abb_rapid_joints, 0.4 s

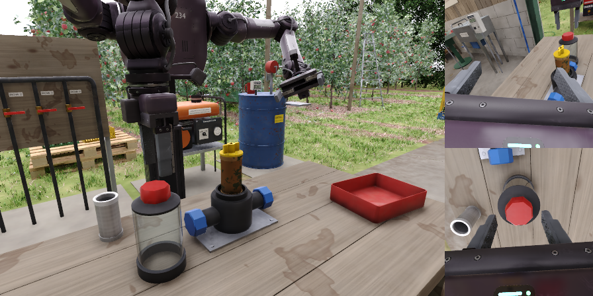R joints 106 21 -128 69 -64 25 -137, 601 -186 212, 1 0 -100, 99 11 1, 66. L joints 21 95 -62 120 24 22 -132, 486 241 314, 68 -72 -14, -70 -60 -39, 110. Torso joints 807. Base. Camera 1039 -282 362, -85 44 -28, 46 89 -2
T_ROB_R: MoveAbsJ [106.0,20.9,-128.0,69.3,-63.6,24.5,-136.9], vmax, fine, tool0;
T_ROB_R: g_MoveTo 66.3;
T_ROB_L: MoveAbsJ [21.2,95.3,-61.8,120.2,23.8,21.7,-132.3], vmax, fine, tool0;
T_ROB_L: g_MoveTo 110.0;
Set_torso [806.9];
Set_base [0.0,0.0,0.0];

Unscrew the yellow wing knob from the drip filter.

T_ROB_R: MoveAbsJ [109.6,15.7,-123.0,72.7,-68.8,25.8,-129.9], vmax, fine, tool0;
T_ROB_R: g_MoveTo 56.3;
T_ROB_L: MoveAbsJ [21.2,95.2,-61.7,120.1,23.7,21.7,-132.3], vmax, fine, tool0;
Set_base [-0.1,-0.1,0.0];
